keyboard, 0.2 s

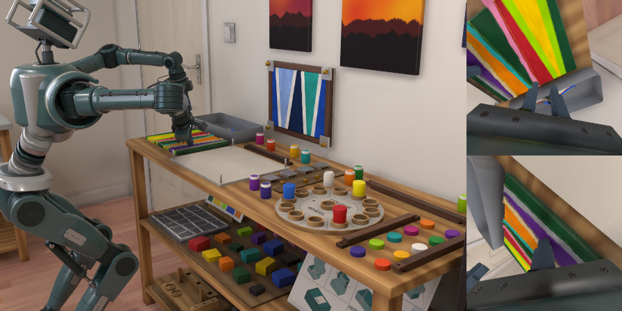R -178 511 1860, 13 77 63, -15 64 -75, 0. L -196 418 2037, 23 97 10, 14 -14 98, 24. Base. Camera 541, -1 29 96, 100 3 0

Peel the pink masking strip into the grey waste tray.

L> a39 f9 s31 i5 e12 j1
